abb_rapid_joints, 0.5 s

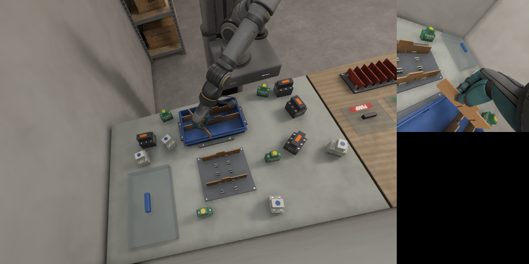R joints -46 36 -81 125 36 20 12, 405 -228 128, 1 0 -100, 41 -91 0, 0, tips 13 33 104, 18 44 105, 3 44 105. Torso joints 536. Base. Camera 781 -211 773, -48 -5 -87, 19 97 -17
MoveAbsJ [-45.5,36.0,-80.6,125.4,35.8,20.2,12.0], vmax, fine, tool0;
g_MoveTo 0.0;
Set_thumb [12.9,32.8,104.5];
Set_index [18.3,44.4,105.2];
Set_middle [3.3,44.5,105.4];
Set_torso [535.6];
Set_base [0.0,0.0,0.0];

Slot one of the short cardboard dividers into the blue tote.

MoveAbsJ [-44.4,51.2,-85.1,124.7,38.9,31.3,30.7], vmax, fine, tool0;
Set_thumb [13.7,41.1,101.8];
Set_index [17.8,40.7,104.2];
Set_middle [3.5,41.4,104.0];
